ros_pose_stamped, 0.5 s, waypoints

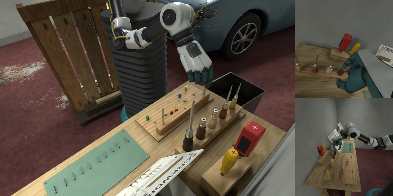R 551 -451 235, 14 16 -98, 76 -65 0, 18, tips 15 23 124, 15 70 125, 6 43 75, -10 40 66, -21 39 59. Base. Camera 654 -923 598, -43 60 -68, 85 51 -9
pose: {position: {x: 0.5512, y: -0.4512, z: 0.2347}, orientation: {x: -0.902, y: -0.418, z: -0.097, w: 0.045}}
gripper: {position: 0.0185}
thumb: {thumb_x: 0.0149, thumb_y: 0.0234, thumb_z: 0.1244}
index: {index_x: 0.0152, index_y: 0.0704, index_z: 0.1255}
middle: {middle_x: 0.0063, middle_y: 0.0434, middle_z: 0.0747}
ring: {ring_x: -0.0096, ring_y: 0.0402, ring_z: 0.0657}
little: {little_x: -0.0210, little_y: 0.0387, little_z: 0.0594}
base: {forward: 0.0000, left: 0.0000, turn_left: 0.000}

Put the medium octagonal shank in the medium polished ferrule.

pose: {position: {x: 0.4544, y: -0.5294, z: 0.1843}, orientation: {x: -0.956, y: -0.276, z: -0.100, w: 0.029}}
thumb: {thumb_x: 0.0150, thumb_y: 0.0233, thumb_z: 0.1244}
index: {index_x: 0.0146, index_y: 0.0703, index_z: 0.1254}
middle: {middle_x: 0.0063, middle_y: 0.0441, middle_z: 0.0751}
ring: {ring_x: -0.0096, ring_y: 0.0404, ring_z: 0.0658}
little: {little_x: -0.0208, little_y: 0.0385, little_z: 0.0586}
base: {forward: 0.0001, left: 0.0001, turn_left: 0.000}
